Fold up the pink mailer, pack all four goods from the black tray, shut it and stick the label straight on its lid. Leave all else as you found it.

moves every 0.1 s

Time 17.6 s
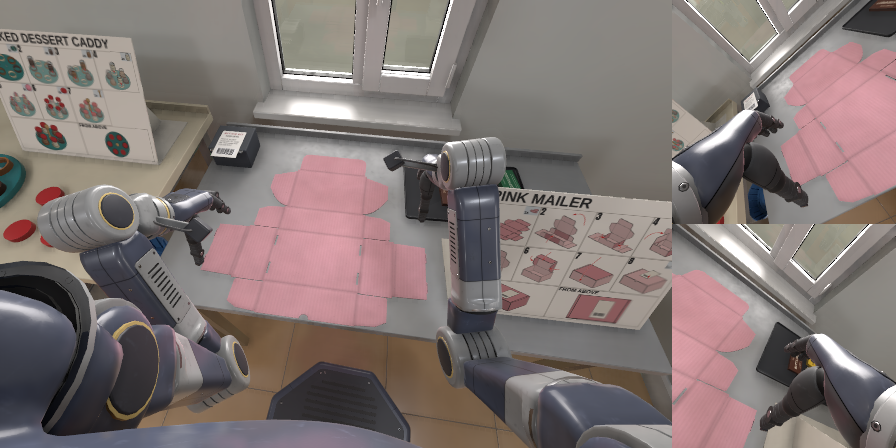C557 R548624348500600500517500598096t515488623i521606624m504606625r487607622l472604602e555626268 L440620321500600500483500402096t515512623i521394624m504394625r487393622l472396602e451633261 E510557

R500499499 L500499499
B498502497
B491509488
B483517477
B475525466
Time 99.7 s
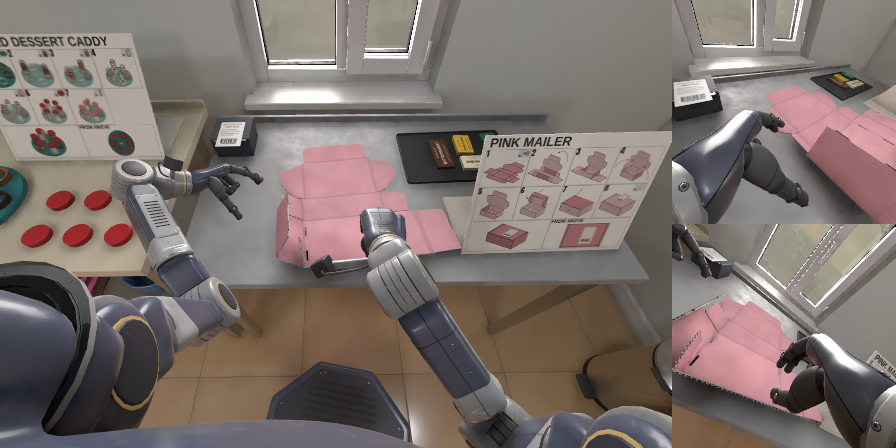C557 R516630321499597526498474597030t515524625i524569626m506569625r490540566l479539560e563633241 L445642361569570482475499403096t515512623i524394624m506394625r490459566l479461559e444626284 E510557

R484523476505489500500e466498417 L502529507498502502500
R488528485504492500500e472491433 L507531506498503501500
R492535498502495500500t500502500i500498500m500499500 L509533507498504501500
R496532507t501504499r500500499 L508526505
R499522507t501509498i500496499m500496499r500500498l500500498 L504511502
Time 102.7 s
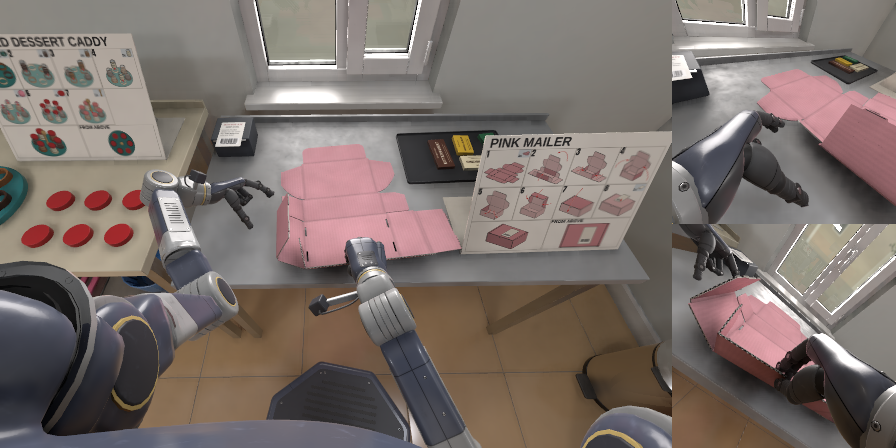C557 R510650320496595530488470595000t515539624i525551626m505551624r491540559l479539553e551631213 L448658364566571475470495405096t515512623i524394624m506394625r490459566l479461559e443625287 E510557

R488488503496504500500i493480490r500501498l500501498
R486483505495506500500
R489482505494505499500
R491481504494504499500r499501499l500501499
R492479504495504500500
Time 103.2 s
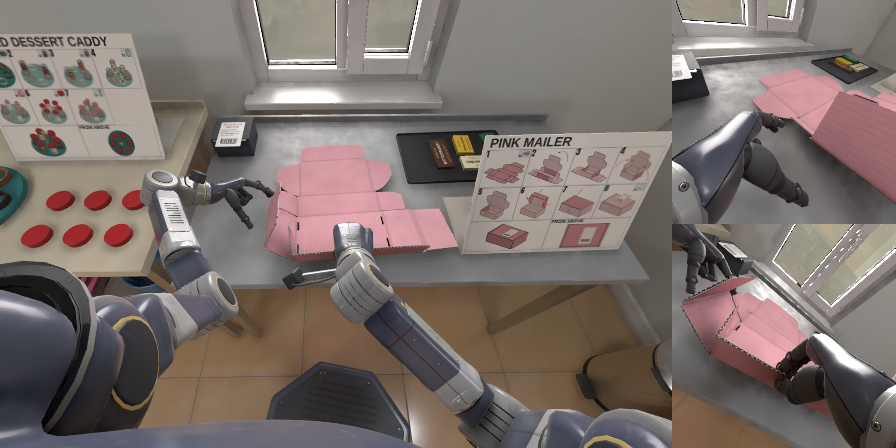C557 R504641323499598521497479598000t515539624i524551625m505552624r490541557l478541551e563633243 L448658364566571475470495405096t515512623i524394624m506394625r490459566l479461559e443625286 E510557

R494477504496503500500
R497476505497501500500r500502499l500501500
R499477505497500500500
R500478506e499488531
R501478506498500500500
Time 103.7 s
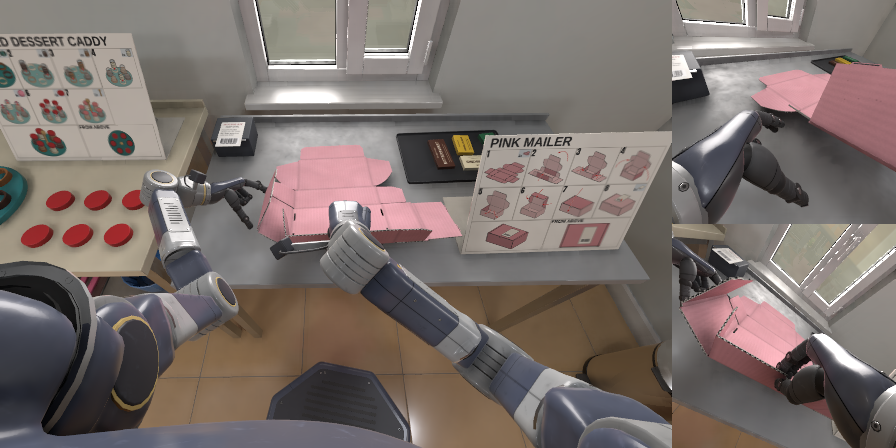C557 R502629326500599516499484599000t515540624i524550625m505552624r490543556l478542551e563627265 L448658364566571475470495405096t515512623i524394624m506394625r490459566l479461559e443625286 E510557

R501477506497500500500
R500483504
R500492501
R501498499
hold
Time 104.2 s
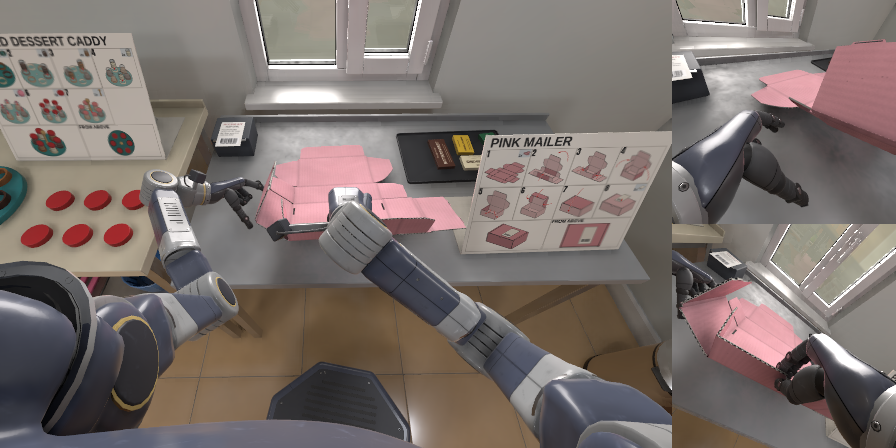C557 R502623328500599514499486599000t515540624i524551625m505552624r490543556l478542551e562623272 L448657364566571475470495405096t515512623i524394624m506394625r490459566l479461559e443625286 E510557

hold
hold
hold
Ri493479489
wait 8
L511503499499502499500
L522506500498504499500
L526506501497507499500
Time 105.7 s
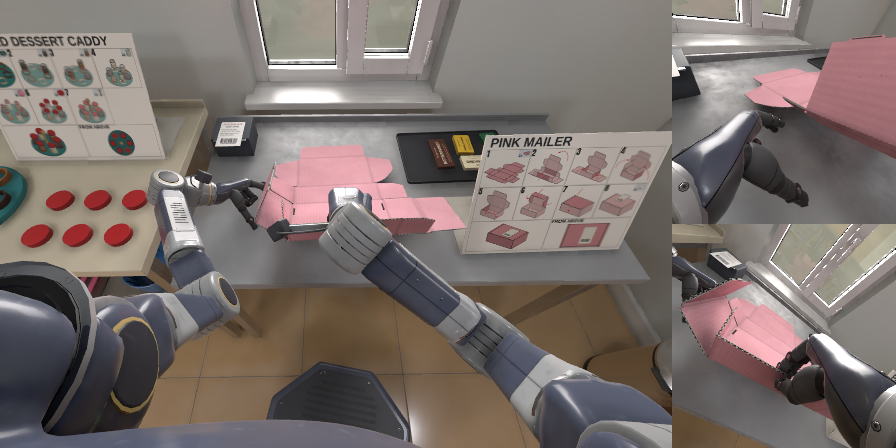C557 R502623328500599514499486599000t514540624i524550625m505552624r490543556l478542551e562623272 L453659364566569472467494406096t515512623i524394624m506394625r490459566l479461559e444625287 E510557

L526505502498509498500
L526504503499511498500
R501501498500499500500 L525502504499511499500
R501509497501498500500 L516500502500507500500
R501517496501498500500
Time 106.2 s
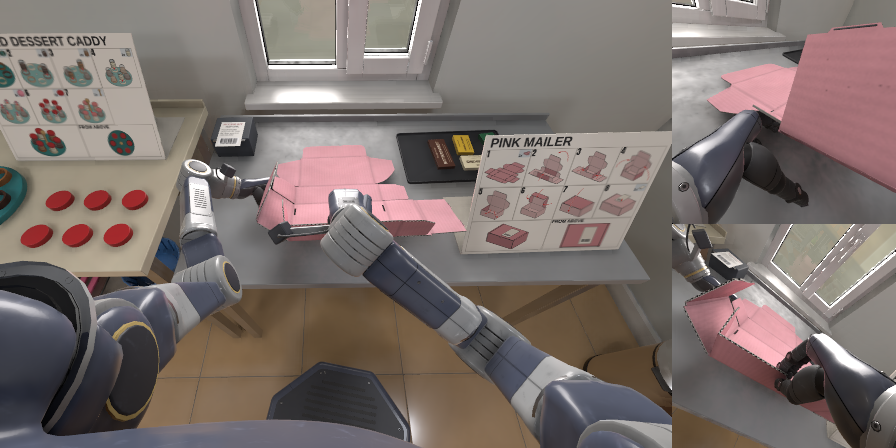C557 R502625327500599514497486599000t515540624i524551626m505552624r490543556l478542551e562624270 L465661365562567458450492414096t515512623i524394624m506394625r490459566l479461559e445621293 E510557

R501521495501498500500
R501522495502498500500
R501522496502497500500i493477488m500487492
R501522496502497500500
R500522494502498500500m500488493
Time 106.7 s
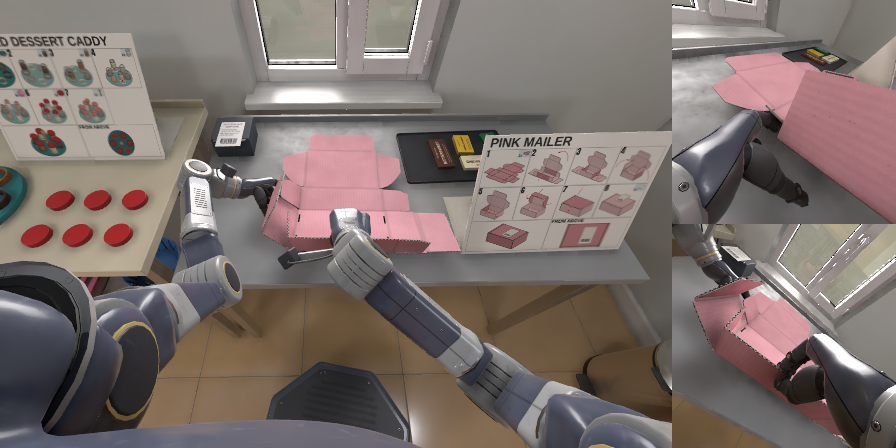C557 R503637326499599517493483598000t516540624i524552626m507551624r490543556l478542551e564630256 L465661365562567459451492413096t515512623i523394624m506394625r490459566l479461559e445621293 E510557

R501522493502499500500m498489494 Li502500500
R501522493502500500500
R500521493502500500500m503487492 Li502501500
R500521494 Li501502500
R501522495 Li501503501
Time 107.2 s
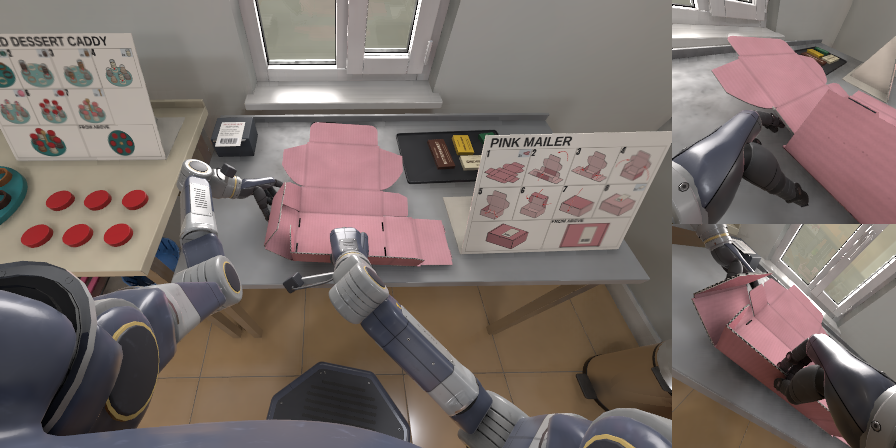C557 R503650323499598520493480598000t516539624i524552626m504550624r490543556l478542551e562634239 L465661365562567459451492413096t515512623i524396624m506394625r490459566l479461559e445621293 E510557

R501521498497500500500t503536480i493476487m501488493 Li500503501
R501519502493500500500 Li500504501
R501515506488500499500m501489494e513494539 Li500504501
R501518510483500498500t505536480i494480490m501487492 Li500504501
R501518513480500498500 Li500505501
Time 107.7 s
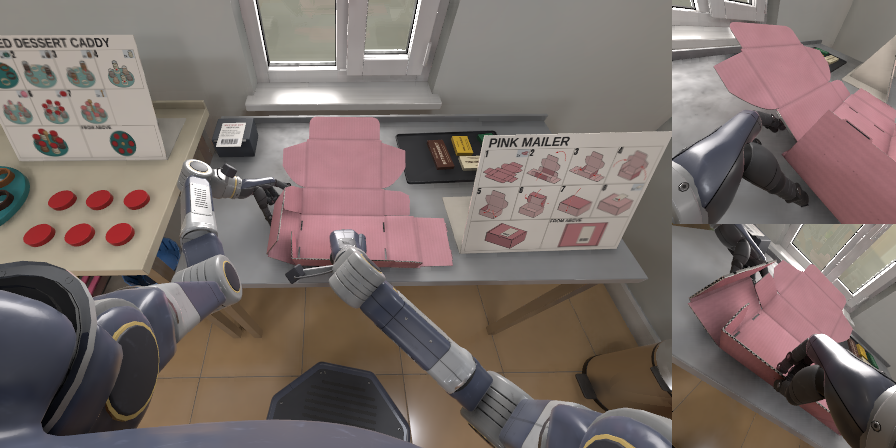C557 R502655326499600506492494600000t515537624i523549625m503548622r490543556l478542551e565632252 L465661367562567459451493413096t515512623i523400625m506394625r490459566l479461559e445621295 E510557

R501517511480500498500i495483491m502490494 Li501505501
R500515505487500498500 Li501504501
Li501504501
Li501503501
hold
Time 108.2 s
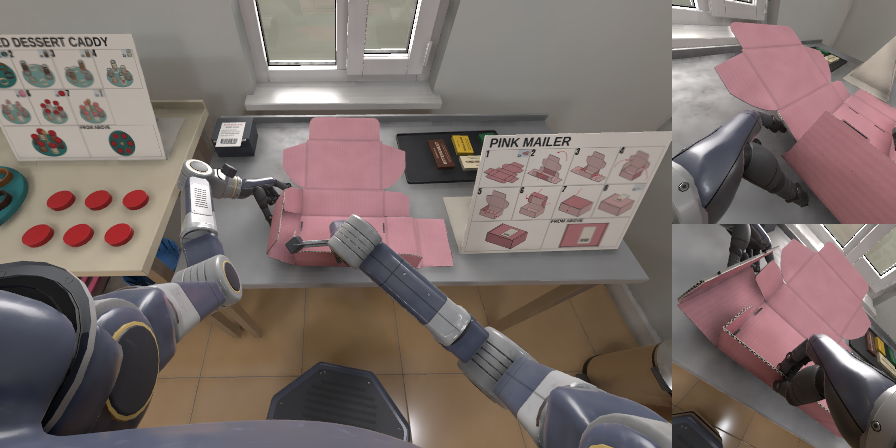C557 R502655328500599489493511599000t516536624i523548624m505547621r490543556l478542551e565627264 L465661366562567459451492413096t515512623i523405627m506394625r490459566l479461559e445621294 E510557

R500514496500500499500
R501513493505502499500
R501511490511505499500
R501510489514506500500 Li501500500
R500508489515505500500
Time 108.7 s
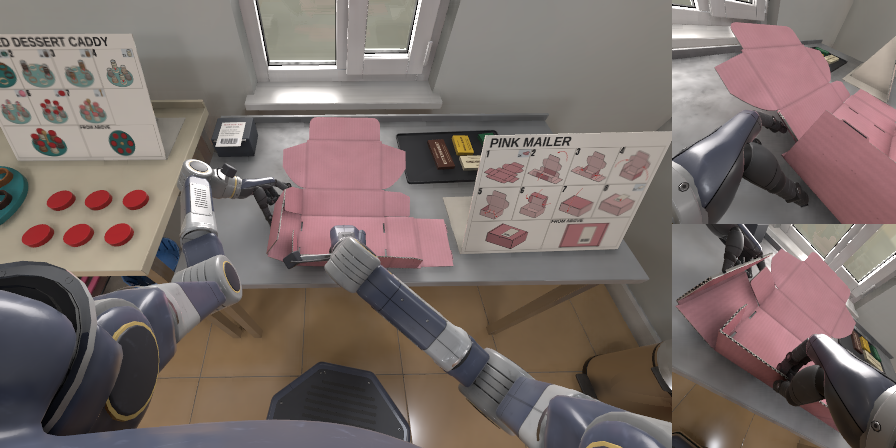C557 R503655326499600505498495600000t515536624i523548624m505547621r490543556l478542551e565631254 L465661366562567459451492413096t515512623i523406627m506394625r490459566l479461559e445621294 E510557

R500505489515503499500 Li501499500
R500500491514502499500 L500499500
R501489496 L497498501
R501478501501500500500e506497520 L493497502500500499500
R500474504498500500500 L494498502500500498500i501494499
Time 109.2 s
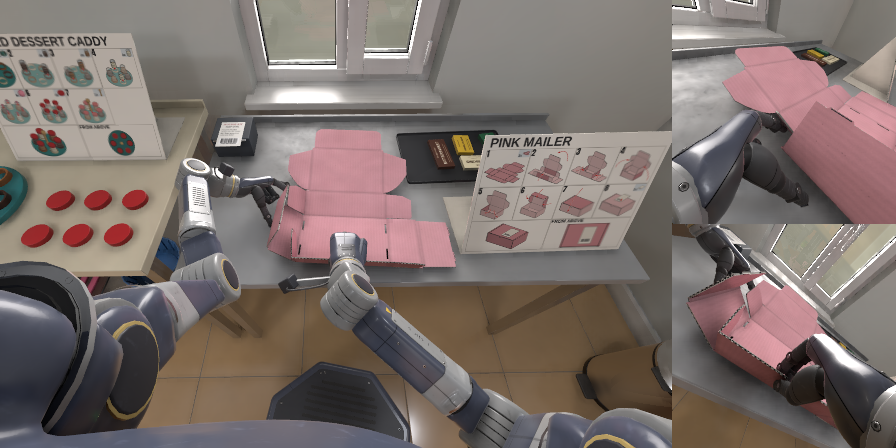C557 R503650324500598522501478598000t515537624i523549625m505548622r490543556l478542551e563633244 L463661366562567459451492413096t515512623i524405627m506394625r490459566l479461559e444620295 E510557

R500474505497500500500 L496499502500499497500i500491498
R500473506 L496499501499498495500i500491497
R501474506498500500500 L497498500499498494500
R501474505498500500500 L498498499499498494500
R501474505498500500500i495482491m500488493 L498499499499497495500
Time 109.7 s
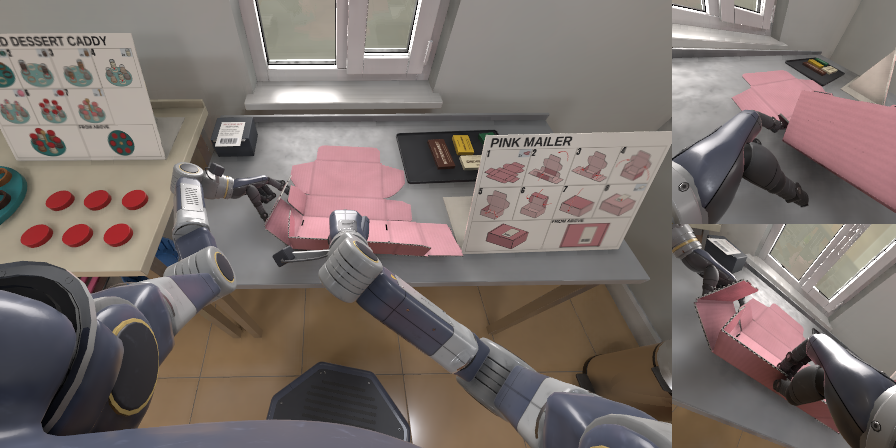C557 R503636327500598517502483598000t516537624i523549625m505549622r490543556l478542551e564628261 L461660367569560460453495412096t515512623i523398626m506394625r490459566l479461559e442619296 E510557

R501474505498500500500 L497499500499497495500
R501474505498500500500 L497500500499498494500
R500474505e498485526 L498499500499498494500
R500476504499500500500t504537481i495481490m500487492 L499499499499498495500
R501485502 L499499499499498497500
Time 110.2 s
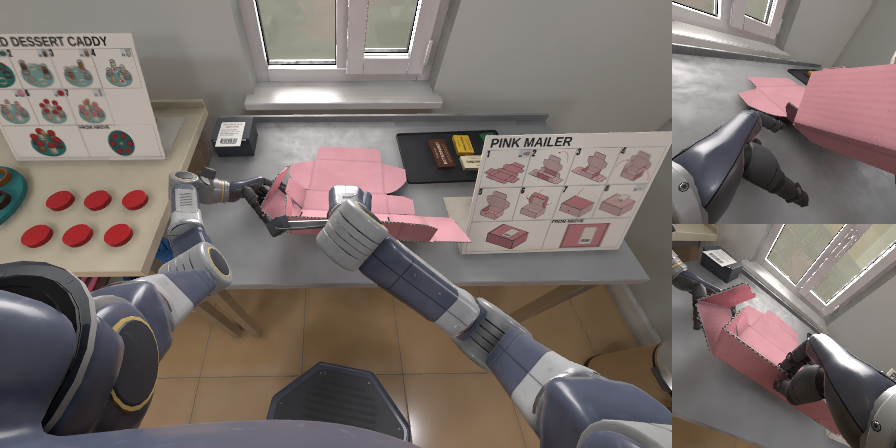C557 R503622330500599514502486599000t516537624i523549625m505549623r490543556l478542551e562621275 L460660367577551462456498410096t515512623i523398626m506394625r490459566l479461559e440617297 E510557

R501495500
hold
hold
hold
R501492498502500500500 L503500496505502500500
R501485497505500500500 L504500494509504499500
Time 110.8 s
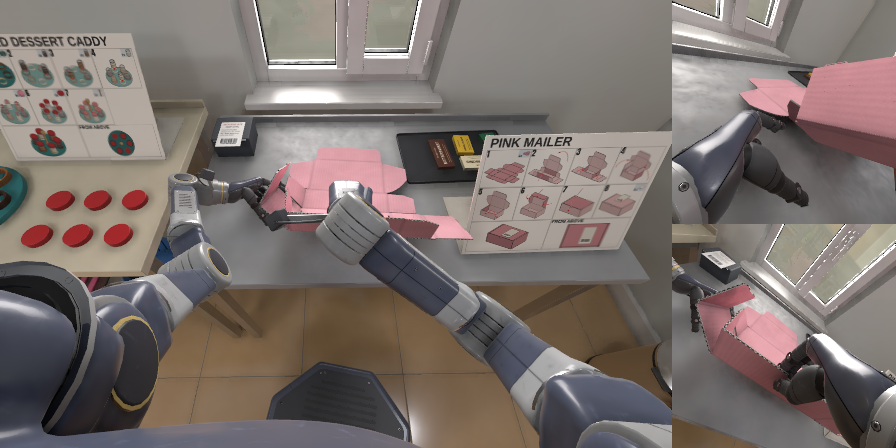C557 R503620330500599515502485599000t516537624i523549625m505549623r490543556l478542551e562620276 L460660367577551463456501410096t515512623i523398626m506394625r490459566l479461559e440618297 E510557

R500483497506499500500 L505499493510504499500
R500483496505499500500t504536481m499486491 L505499492510504499500
R501483496505500499500 L505500492510504498500
R501484497505501499500 L504500494509503498500
R501490498503500500500 L503500496506502499500
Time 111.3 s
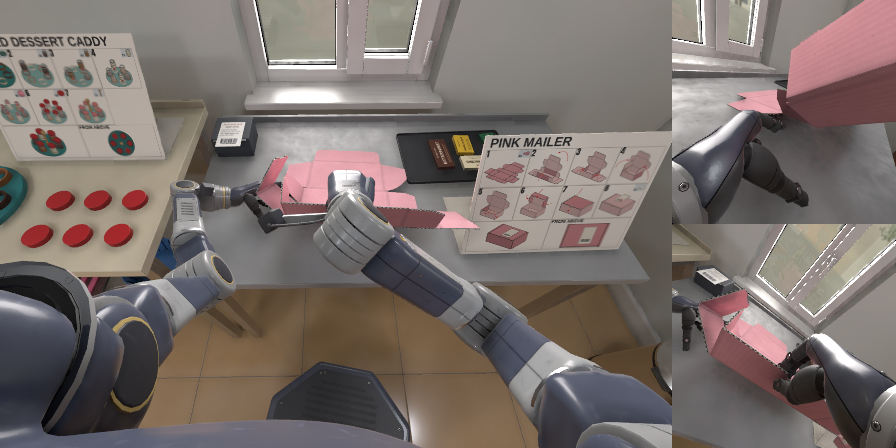C557 R502611329501597525501475597000t516537624i523549625m506549623r490543556l478542551e560618279 L462660364576556467450519415096t515512623i523398626m506394625r490459566l479461559e442620294 E510557

hold
hold
hold
R500498499 L503501496494499505500
R500496499 L506504494490499508500
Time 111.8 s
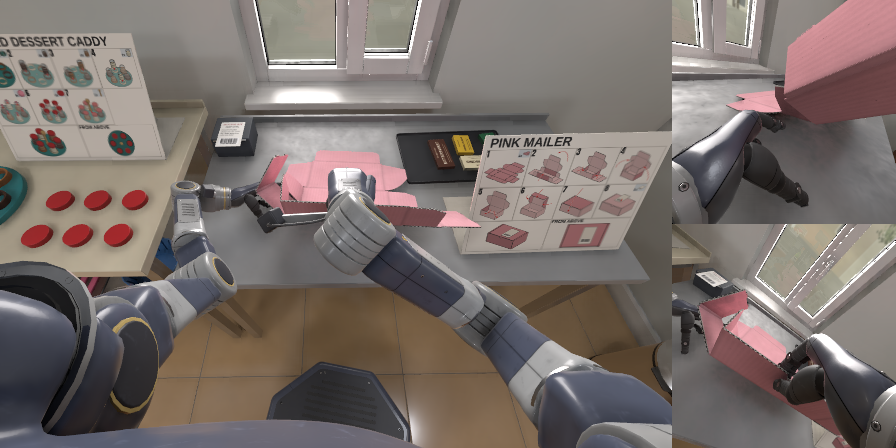C557 R502610329501597525501475597000t516537624i523549625m506549623r490543556l478542551e560618280 L463661363575557466449516415096t515512623i523398626m506394625r490459566l479461559e443621293 E510557

R501495499 L512503494492501506500
R501495499 L518501496496503503500
R501495498 L520501498498504502500
L519500499499504501500
R500509496499500500500 L512499499
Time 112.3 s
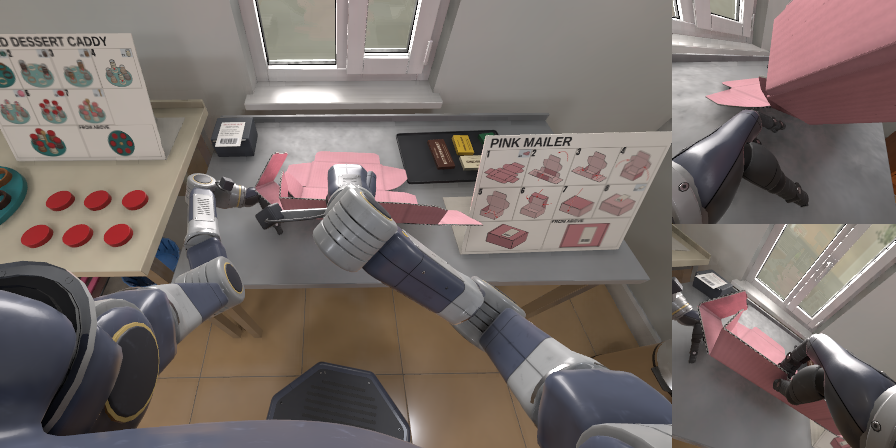C557 R502608329501597525501475597000t516537624i523549625m506549623r490543556l478542551e560617281 L471662362569559457444505417096t515512623i523398626m506394625r490459566l479461559e446622293 E510557

R500522493497500500500t504536481m498485490 L505499499500501500500
R500528492497500500500
R500528492497500500500e507512482
R500528492496500501500e507510483
R501528493496500501500 Li501494498
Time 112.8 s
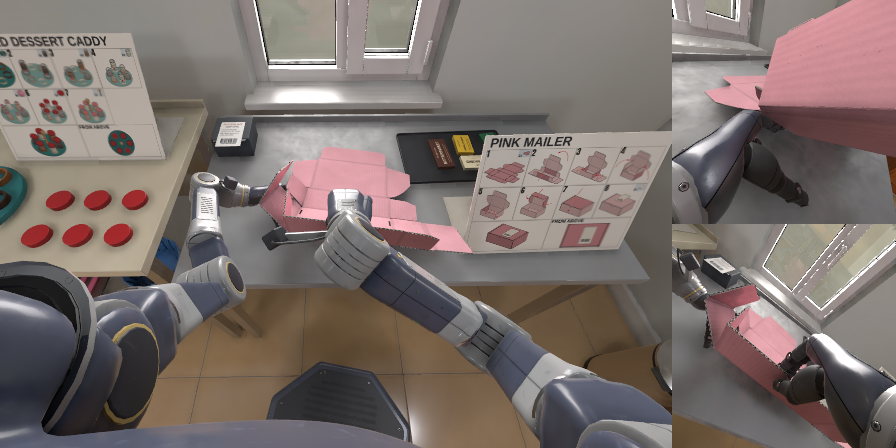C557 R502622326500598519501481598000t516537624i523549625m506548622r490543556l478542551e563623272 L472662362569558457444505418096t515512623i523398626m506394625r490459566l479461559e446622293 E510557

R501528494495500500500
R500528494494500500500 Li501494498
R500528494494500500500
R500528495494500500500
R500529496494500500500
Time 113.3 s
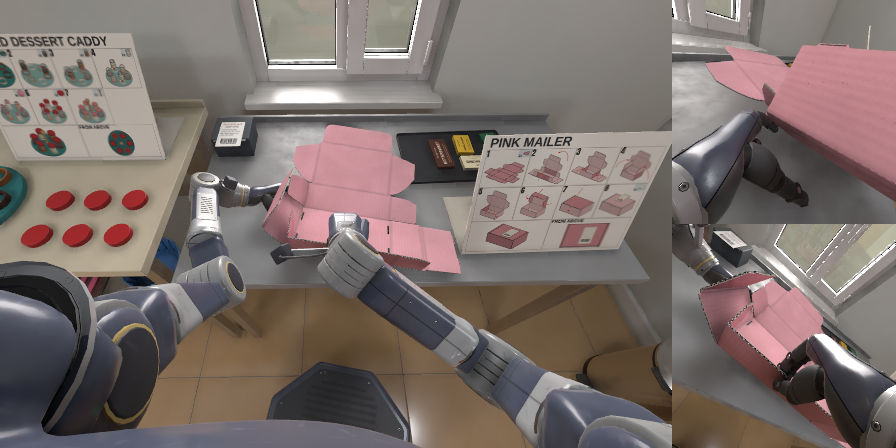C557 R502638323500600508502492600000t516537624i523549625m506548622r490543556l478542551e564628262 L472662362569558457444505417096t515512623i523392623m506394625r490459566l479461559e446622293 E510557

R500529496495500500500 Li501500500
R501528497495500500500
R501527498496500499500
R500522498498499499500e502502494 Li502500500
R500515498499499500500
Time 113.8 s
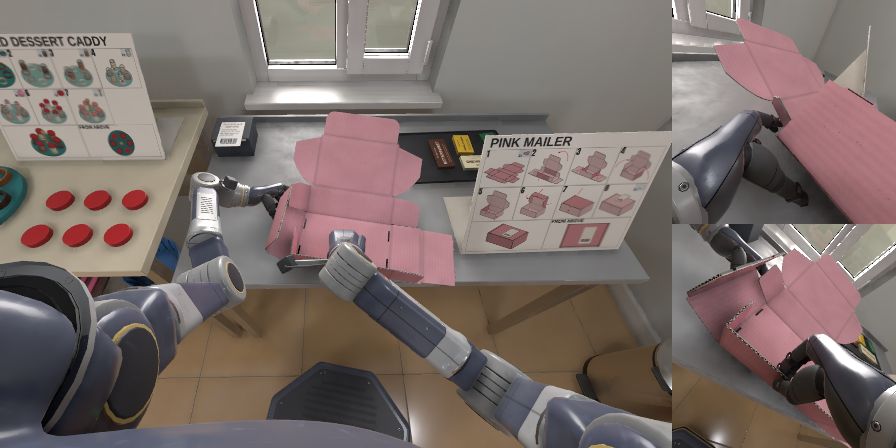C557 R502653321500600501501499600000t517537625i523549625m506548622r490543556l478542551e564630255 L472662362569559457444505417096t515512623i524393624m506394625r490459566l479461559e446622293 E510557

R501512500 Li501500500
R501512502499500500500 Li501501500
R502514507493500499500i495483491m499489493
R502515511488500499500t504540479m499491495
R502514509491500499500 Li501501501
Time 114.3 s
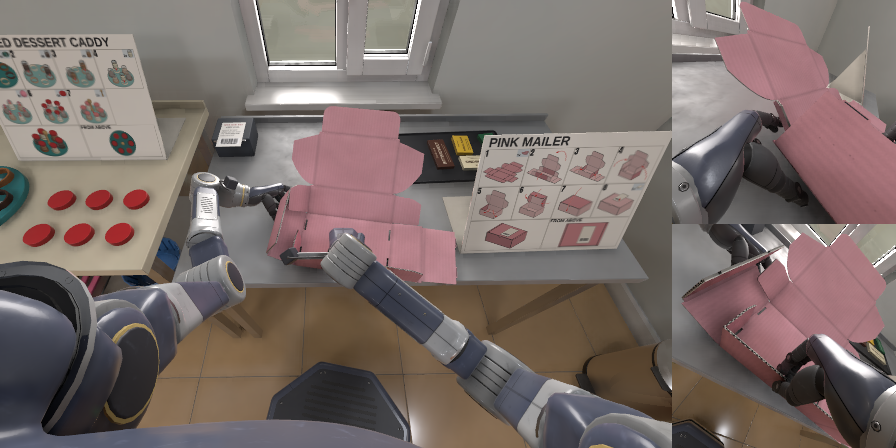C557 R502656325499600493501507600000t516534625i522546624m506545620r490543556l478542551e564629262 L472662363568559457444505417096t515512623i523394624m506394625r490459566l479461559e446621295 E510557

hold
hold
hold
R502513501 L502497500501502500500i502501500
R502513502 L504496501501503500500
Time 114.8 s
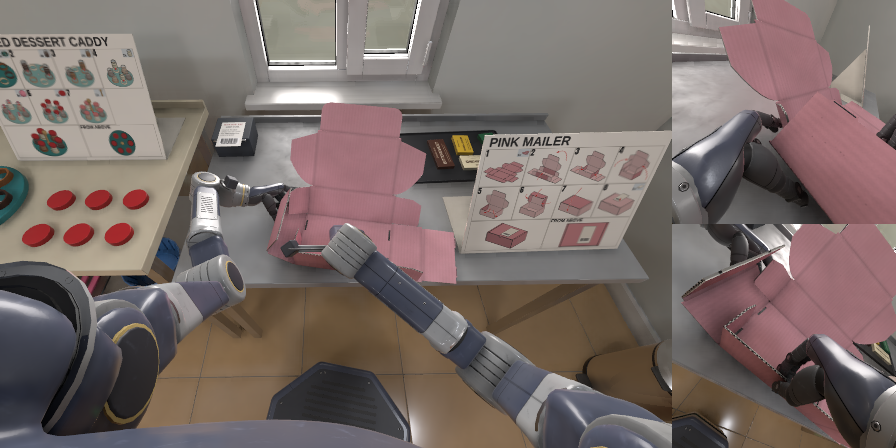C557 R502656326499600490501510600000t516534625i522546624m506545620r490543556l478542551e564628263 L473662363568559456443505418096t515512623i523394624m506394625r490459566l479461559e446621295 E510557

R502513503499501499500 L506496501500503500500
R502513503 L506496500499503500500i503501500
L505491497496500499500
L505487493493497498500i504502501
L504486490491494498500i504503501
